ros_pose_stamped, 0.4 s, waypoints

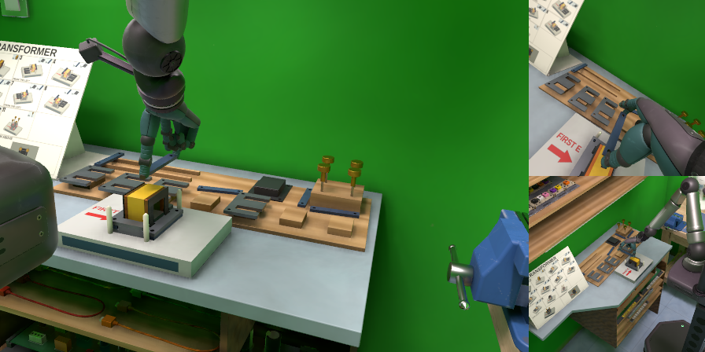R 496 44 123, 0 21 -98, 99 13 2, 96, tips 13 2 126, 22 118 119, 3 108 125, -10 40 66, -21 39 59. Base. Camera -103 -341 361, 89 29 -34, 33 -94 6
pose: {position: {x: 0.4956, y: 0.0440, z: 0.1226}, orientation: {x: -0.653, y: -0.750, z: -0.077, w: 0.070}}
gripper: {position: 0.0957}
thumb: {thumb_x: 0.0128, thumb_y: 0.0019, thumb_z: 0.1257}
index: {index_x: 0.0224, index_y: 0.1175, index_z: 0.1189}
middle: {middle_x: 0.0032, middle_y: 0.1078, middle_z: 0.1253}
ring: {ring_x: -0.0098, ring_y: 0.0404, ring_z: 0.0657}
little: {little_x: -0.0214, little_y: 0.0394, little_z: 0.0595}
base: {forward: 0.0000, left: 0.0000, turn_left: 0.000}

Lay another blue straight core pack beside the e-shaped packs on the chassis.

pose: {position: {x: 0.4403, y: -0.0211, z: 0.0760}, orientation: {x: -0.652, y: -0.747, z: -0.095, w: 0.089}}
gripper: {position: 0.0808}
thumb: {thumb_x: 0.0120, thumb_y: 0.0140, thumb_z: 0.1265}
index: {index_x: 0.0224, index_y: 0.1184, index_z: 0.1185}
middle: {middle_x: 0.0038, middle_y: 0.0961, middle_z: 0.1268}
little: {little_x: -0.0212, little_y: 0.0394, little_z: 0.0596}
base: {forward: 0.0002, left: 0.0000, turn_left: 0.000}
